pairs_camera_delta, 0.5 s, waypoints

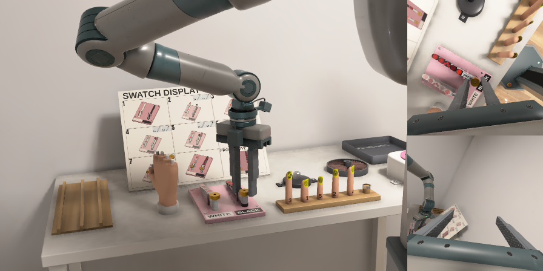R 514 -404 1173, -89 -1 45, 36 -62 70, 128. L 101 133 1192, 4 97 26, 79 12 -60, 36. Camera 498, -4 -96 -26

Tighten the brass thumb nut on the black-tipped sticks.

R: position x=+0 y=+0 z=+0 rotation rx=+0.1 ry=+0.0 rz=+0.1 | L: position x=-8 y=-60 z=-9 rotation rx=+4.0 ry=-6.2 rz=-4.4
